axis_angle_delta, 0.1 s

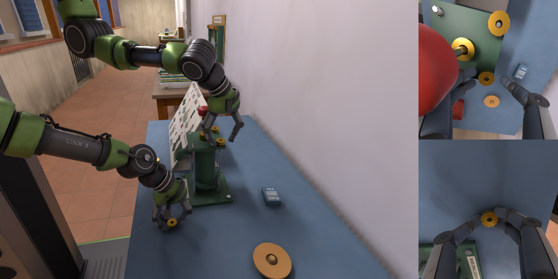R 365 -132 738, 0 0 -100, -100 1 0, 17, tips 0 -17 144, 12 18 146, -12 16 146. L 529 -37 950, 0 1 -100, 100 10 0, 41, tips 0 30 146, 12 -29 147, -12 -29 147. Base. Camera 378 -580 1259, 18 86 -49, 98 -20 1

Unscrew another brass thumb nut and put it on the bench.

right position: 0.0 0.0 0.0; gripper: 0.3; thumb: 0.0 2.7 -1.3; index: 0.0 -2.8 -1.4; middle: 0.0 -2.5 -1.2
left position: 0.0 0.1 -0.2; rotation: -0.20 -0.28 -0.94 1.8; gripper: 4.1; thumb: 0.0 0.0 -0.1; index: 0.0 0.0 0.0; middle: 0.0 0.0 0.0
base: 0.0 0.0 0.0
